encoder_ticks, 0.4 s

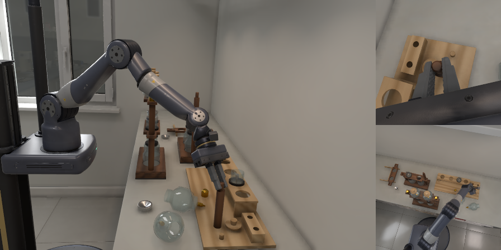R joints 25 58 62 -43 34 -113, 643 -368 979, 30 -56 -77, -88 -48 0, 14. Torso joints 574. Base. Camera 438 -1151 1399, 11 95 -28, 99 -10 5
2335,2709,2755,1556,2432,765,14,574,0,0,2048

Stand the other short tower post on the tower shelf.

2334,2667,2750,1602,2465,707,9,574,0,0,2048
